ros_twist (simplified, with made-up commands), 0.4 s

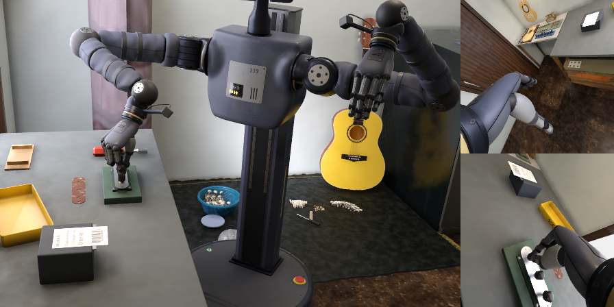R 506 -174 76, 2 0 -100, 99 -16 2, 0, tips 14 39 125, 16 52 126, 6 44 67, -10 40 59, -21 40 54. L 372 411 346, 0 0 -100, -100 0 0, 96, tips 15 12 123, 21 -106 124, 4 -106 125, -13 -107 122, -28 -104 102. Camera 1607 669 740, -83 -39 -40, -45 89 6

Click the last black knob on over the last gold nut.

right_twist: {linear: {x: 0.000, y: 0.001, z: 0.030}, angular: {x: 0.00, y: 0.00, z: 0.00}}
right_gripper: {position: 0.014}
right_thumb: {thumb_x: -0.002, thumb_y: -0.067, thumb_z: 0.010}
right_index: {index_x: -0.008, index_y: 0.073, index_z: 0.010}
right_middle: {middle_x: 0.000, middle_y: 0.000, middle_z: 0.016}
right_ring: {ring_x: -0.001, ring_y: 0.000, ring_z: 0.010}
right_little: {little_x: -0.002, little_y: -0.001, little_z: 0.009}
left_twist: {linear: {x: 0.000, y: 0.000, z: 0.000}, angular: {x: 0.00, y: 0.00, z: 0.00}}
left_gripper: {position: 0.096}
left_thumb: {thumb_x: 0.000, thumb_y: 0.000, thumb_z: 0.000}
left_index: {index_x: 0.000, index_y: 0.000, index_z: 0.000}
left_middle: {middle_x: 0.000, middle_y: 0.000, middle_z: 0.000}
left_ring: {ring_x: 0.000, ring_y: 0.000, ring_z: 0.000}
left_little: {little_x: 0.000, little_y: 0.000, little_z: 0.000}
